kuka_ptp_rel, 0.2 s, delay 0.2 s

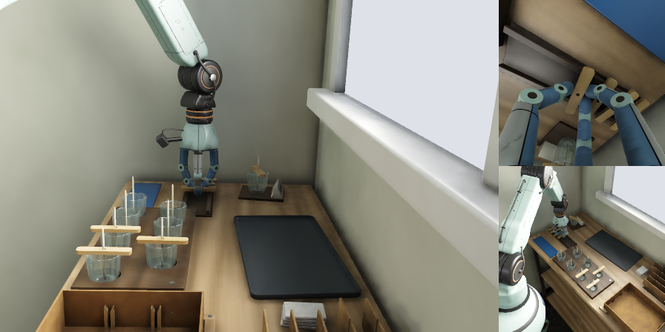R joints -32 46 94 -7 34 -52, 435 294 31, 0 0 -100, -1 100 0, 15, tips 0 -21 147, 10 7 148, -8 10 148. Torso joints 282. Base. Camera 475 -847 390, 6 96 -26, 100 -6 4

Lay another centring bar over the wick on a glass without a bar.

PTP_REL {A1 1.44, A2 -4.86, A3 3.17, A4 0.49, A5 1.58, A6 -1.93}
GRIP(12.5)
SET_thumb({thumb_x 0.0, thumb_y 1.3, thumb_z -0.5})
